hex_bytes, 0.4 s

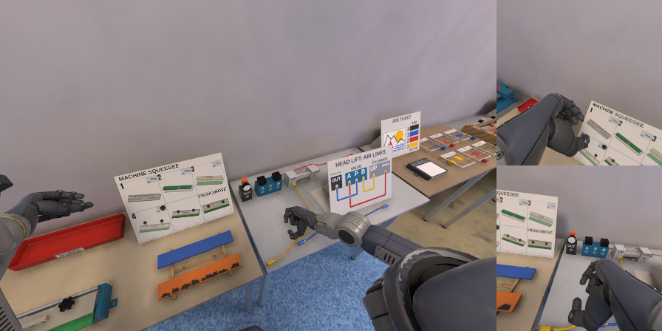R 139 598 329, -49 87 -7, -13 0 99, 15, tips 17 26 106, 17 68 108, 7 44 74, -10 40 66, -21 39 60. L -434 379 282, 35 68 64, 88 1 -48, 26, tips 15 -26 125, 21 -67 125, 4 -67 125, -12 -68 122, -28 -70 109. Base. Camera 750, 0 67 75, 100 0 0

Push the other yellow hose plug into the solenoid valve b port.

751644BA79536D2567D8C800800800800800800800800800800800800800800800800800800800800800BAD800800800800800800800800800800800800800800800800800800
